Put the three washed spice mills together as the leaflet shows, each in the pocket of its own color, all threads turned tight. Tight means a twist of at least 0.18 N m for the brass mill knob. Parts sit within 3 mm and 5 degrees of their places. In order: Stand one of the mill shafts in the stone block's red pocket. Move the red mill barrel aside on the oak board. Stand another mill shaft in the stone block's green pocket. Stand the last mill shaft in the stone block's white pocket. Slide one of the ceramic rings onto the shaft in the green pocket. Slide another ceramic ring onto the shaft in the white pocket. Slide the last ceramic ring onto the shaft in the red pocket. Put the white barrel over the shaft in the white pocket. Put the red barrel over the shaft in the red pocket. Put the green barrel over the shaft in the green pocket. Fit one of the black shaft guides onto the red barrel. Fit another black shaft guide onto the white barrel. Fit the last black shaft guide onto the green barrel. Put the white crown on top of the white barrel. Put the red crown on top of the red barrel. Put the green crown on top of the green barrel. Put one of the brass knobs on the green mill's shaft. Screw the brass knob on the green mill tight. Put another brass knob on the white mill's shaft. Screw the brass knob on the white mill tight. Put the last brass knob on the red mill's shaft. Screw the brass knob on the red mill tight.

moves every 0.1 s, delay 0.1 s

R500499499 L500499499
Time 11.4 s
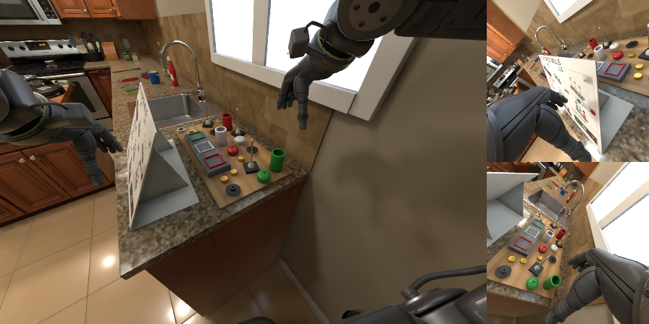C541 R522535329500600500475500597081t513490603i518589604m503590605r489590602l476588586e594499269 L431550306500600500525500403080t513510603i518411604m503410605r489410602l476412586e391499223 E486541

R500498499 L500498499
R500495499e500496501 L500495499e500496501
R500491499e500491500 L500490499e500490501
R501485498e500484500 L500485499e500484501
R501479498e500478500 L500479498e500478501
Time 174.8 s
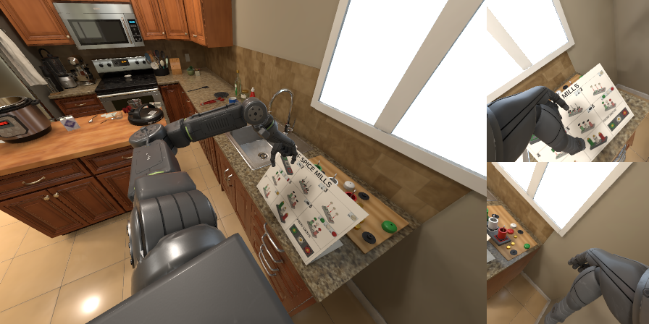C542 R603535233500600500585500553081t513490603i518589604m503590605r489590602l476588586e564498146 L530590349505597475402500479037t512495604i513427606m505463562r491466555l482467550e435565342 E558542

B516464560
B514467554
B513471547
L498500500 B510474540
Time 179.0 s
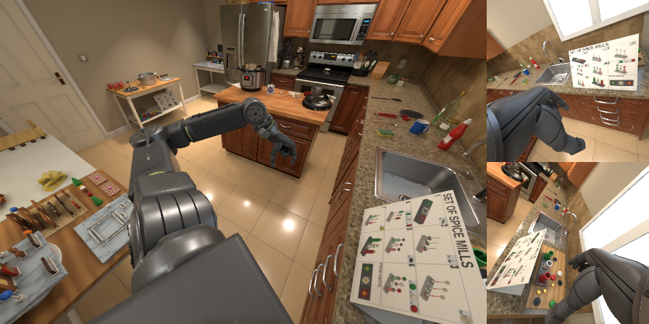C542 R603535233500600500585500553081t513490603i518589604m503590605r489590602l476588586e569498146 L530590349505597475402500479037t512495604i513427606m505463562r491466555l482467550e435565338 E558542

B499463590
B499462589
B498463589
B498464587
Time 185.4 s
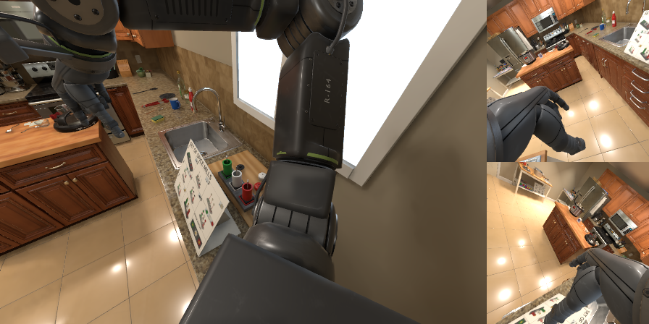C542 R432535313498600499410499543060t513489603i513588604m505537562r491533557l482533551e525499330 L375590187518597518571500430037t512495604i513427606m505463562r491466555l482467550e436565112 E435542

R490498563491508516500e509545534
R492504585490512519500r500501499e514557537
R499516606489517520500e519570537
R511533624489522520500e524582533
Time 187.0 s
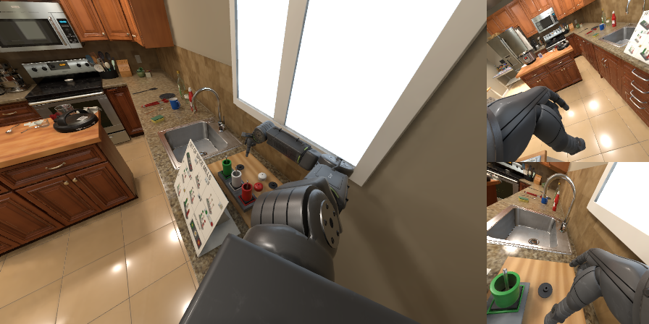C542 R503628414470595500495499600060t513489603i513588604m505537562r492534556l482533550e559584330 L375590187518597518571500430037t512495604i513427606m505463562r491466555l482467550e436565112 E435542

R519515497
hold
hold
hold
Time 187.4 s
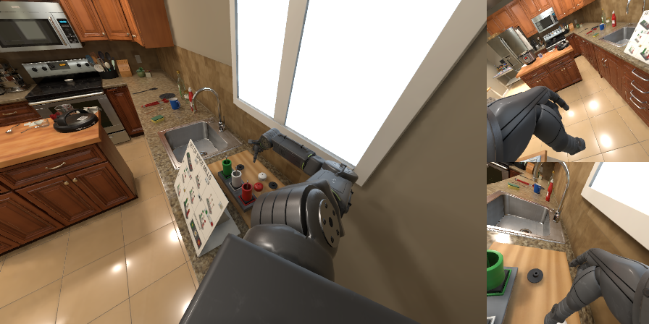C542 R511634413474597500500500600060t513489603i513588604m505537562r492534556l482533550e562586326 L375590187518597518571500430037t512495604i513427606m505463562r491466555l482467550e436565112 E435542

hold
hold
hold
R501498498
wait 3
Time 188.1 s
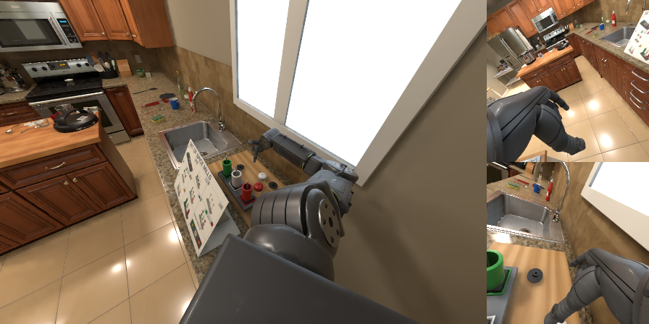C542 R511634413474597500500500600060t513489603i513588604m505537562r492534556l482533550e562586326 L375590187518597518571500430037t512495604i513427606m505463562r491466555l482467550e436565112 E435542

R501500498i500499500
R506505495t500506501i500494501
R513511489t500511501i500489501
R525521480t500512501i500490500
R535530472t500513500
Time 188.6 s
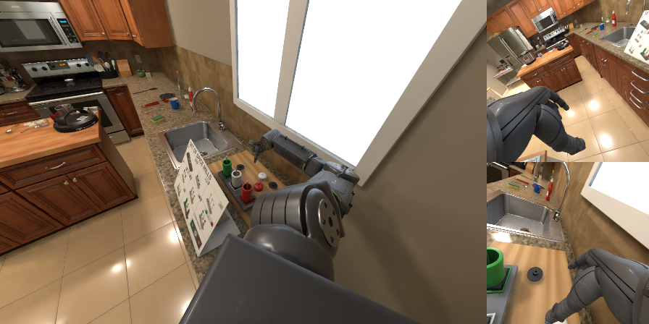C542 R512635412474597500500500600051t513495604i513580607m505537562r492534556l482533550e563587324 L375590187518597518571500430037t512495604i513427606m505463562r491466555l482467550e436565112 E435542

R543537466500501500500t500512500i500493499
R546540463t500512500i500490500
R546540463t500512500i500489500
R543538465t500510500i500489500e518505464
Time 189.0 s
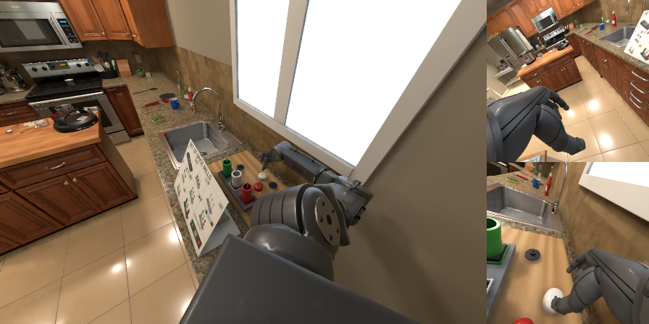C542 R524645403474597500500500600030t513510605i513569606m505537562r492534556l482533550e569592313 L375590187518597518571500430037t512495604i513427606m505463562r491466555l482467550e436565112 E435542

R536532471t500508500i500494500
R527524478t500502500i500496500
R516514487t500499500i500497500
Rt500506499i501490498m500500499r500500499l500500499
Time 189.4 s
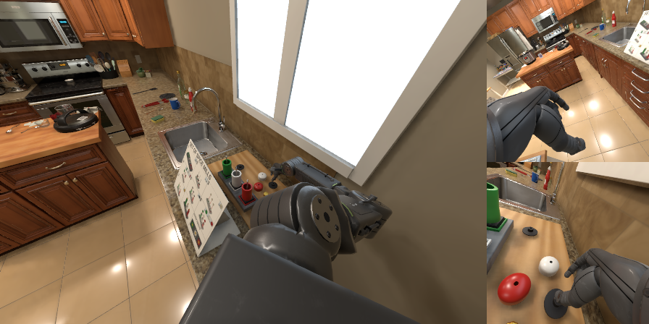C542 R536656393474597501500500600015t513520605i513559606m505537562r492534556l482533550e574593303 L375589187518597518571500430037t512495604i513427606m505463562r491466555l482467550e436565112 E435542

Rt500502500i500499500m501500500r500500499l501500500
Rr500499500
Rm500500501r500500501
hold
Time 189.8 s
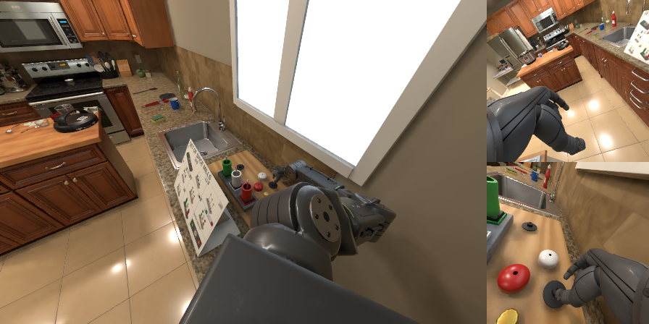C542 R538658392474597500500500600012t513522604i513556605m506537562r492534555l483533550e575593301 L375589187518597518571500430037t512495604i513427606m505463562r491466555l482467550e436565112 E435542

hold
hold
R500500500
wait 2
R500508500
R500516500
R500522500
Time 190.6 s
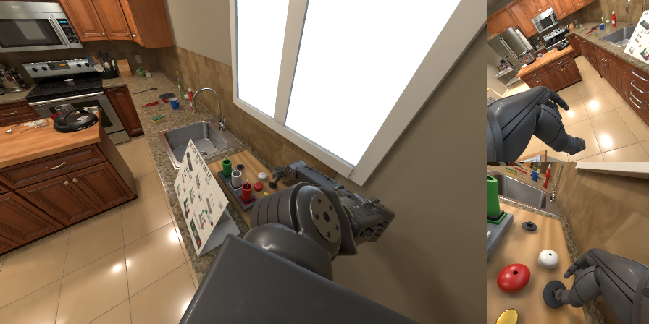C542 R538659392474597500500500600013t513521605i513557606m505537563r492534556l483533550e574594302 L375589187518597518571500430037t512495604i513427606m505463562r491466555l482467550e436565112 E435542

R500522500
R501516499
hold
hold
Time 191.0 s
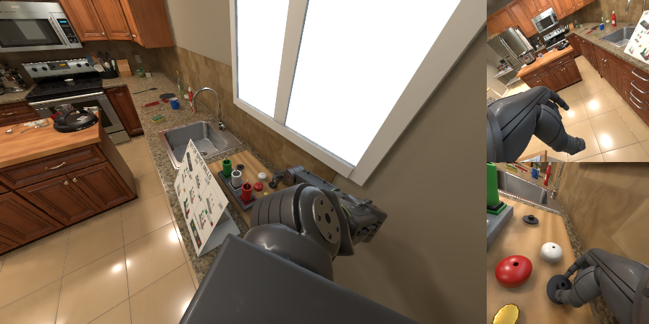C542 R538665392474597500500500600013t513521605i513557606m505537563r492534556l483533550e572596302 L375589187518597518571500430037t512495604i513427606m505463562r491466555l482467550e436565112 E435542

hold
R500500500
hold
Rt500506500i500494500
hold
Rt500506500i500493500
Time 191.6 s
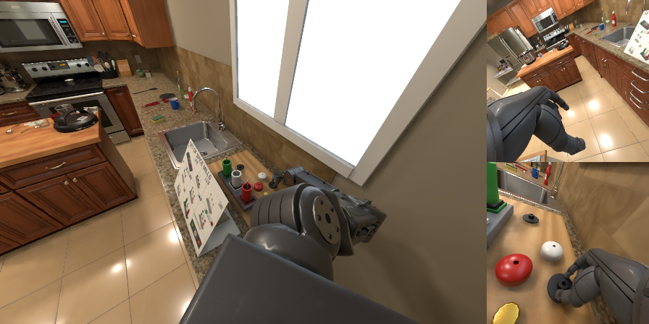C542 R538666392474597500500500600012t513522605i513556606m505537563r492534556l483533550e572597302 L375589187518597518571500430037t512495604i513427606m505463562r491466555l482467550e436565112 E435542

Rt500501499i500497499
Rt500506498i501493497m500500499r500500499l500500499
Rt501511497i502489496m500500497r500500497l500500498
Rt501514496i502488496
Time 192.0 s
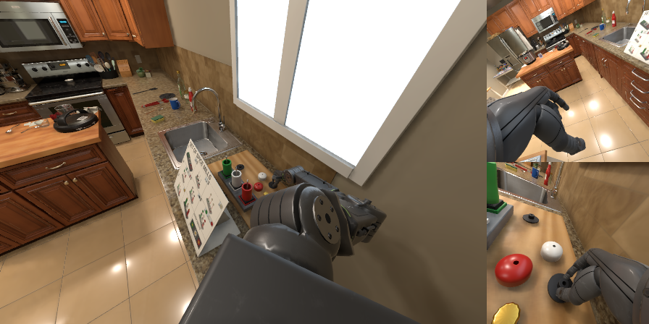C542 R538666392474597500500500600007t513525605i513552605m505537563r492534556l483533550e572597302 L375589187518597518571500430037t512495604i513427606m505463562r491466555l482467550e436565112 E435542

Rm500500497l501500498
Rm500500497r500500498l501500498
Rr500500498
Ri502488496m500500497r500500498l500500498
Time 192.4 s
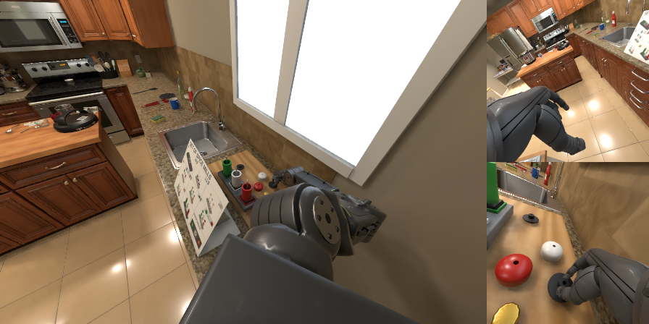C542 R538666392474597500500500600005t513527604i513551605m505537558r492534552l483533547e572597302 L375589187518597518571500430037t512495604i513427606m505463562r491466555l482467550e436565112 E435542

hold
Rm500500497r500500498l500500498
hold
R500498499
R500492499m500501498r500501498l500501499
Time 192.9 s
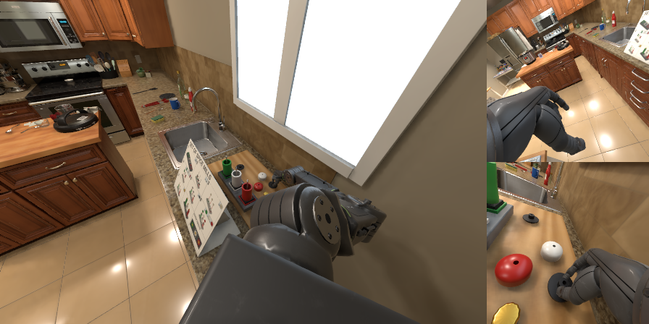C542 R538666392474597500500500600005t513527604i514551605m505537555r492533550l482533545e572597302 L375589187518597518571500430037t512495604i513427606m505463562r491466555l482467550e436565112 E435542

R499483498500499500500
R494474495500496500500
R486468490500492500500e507495491
R477461484500486500500e504503485
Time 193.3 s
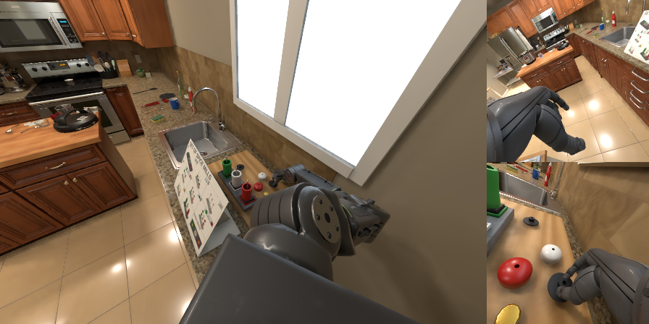C542 R537662391474597500499500600005t513527604i514551605m505538553r492534548l482534544e573595302 L375589187518597518571500430037t512495604i513427606m505463562r491466555l482467550e436565112 E435542

R469454478500482500500r500501499l500501499e500509482
R465449475500479500500e499510485
R462446473500478500500e500505490
R462446473500478500500e499504496
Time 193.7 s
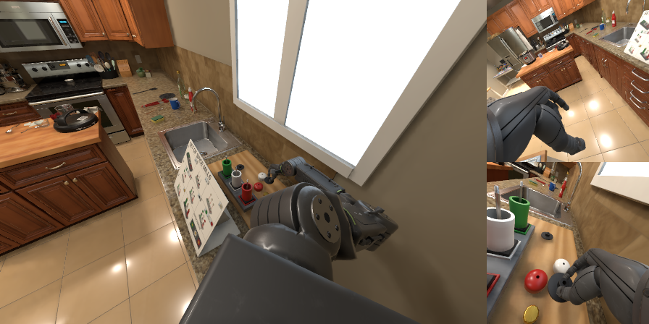C542 R529648385475597496483500599005t513527604i514551605m505538553r492535548l482535543e574597297 L375590187518597518571500430037t512495604i513427606m505463562r491466555l482467550e436565112 E435542

R461446472500478500500i501488496r499501499e498501501
R463447473500478500500e500496507
R465451475500479500500
R470460479500482500500
